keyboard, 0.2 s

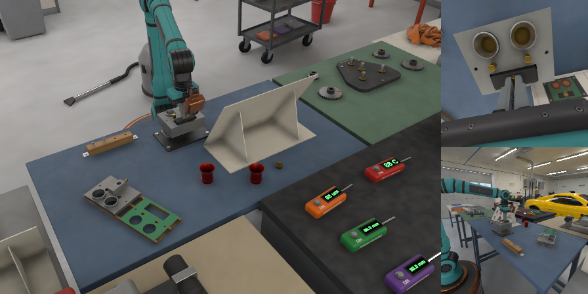R -140 906 1340, 0 100 0, 84 -1 54, 5. Base. Camera 1030, 0 62 78, 100 0 0

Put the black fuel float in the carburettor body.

> f5 x4
